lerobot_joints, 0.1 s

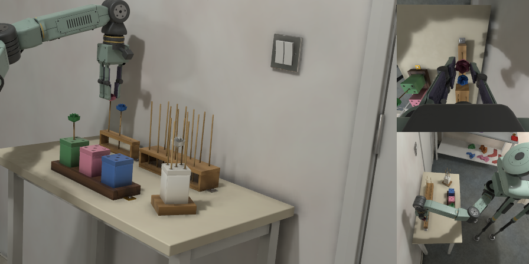R joints -58 106 80 65 79 105 79, 784 248 178, 0 0 -100, 100 1 0, 31. Torso joints 617. Base. Camera -317 -1263 520, 68 69 -23, 72 -68 8
{"j1.pos": -58.1, "j2.pos": 106.4, "j3.pos": 80.5, "j4.pos": 65.1, "j5.pos": 78.7, "j6.pos": 105.1, "j7.pos": 79.3, "grip.pos": 26, "t1.pos": 617.2, "forward.pos": 0.0, "left.pos": 0.0, "turn_left.pos": 0.0}

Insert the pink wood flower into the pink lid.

{"j1.pos": -56.7, "j2.pos": 109.2, "j3.pos": 79.4, "j4.pos": 61.4, "j5.pos": 77.5, "j6.pos": 107.9, "j7.pos": 80.6, "grip.pos": 23, "t1.pos": 617.2, "forward.pos": -0.3, "left.pos": 0.1, "turn_left.pos": 0.0}
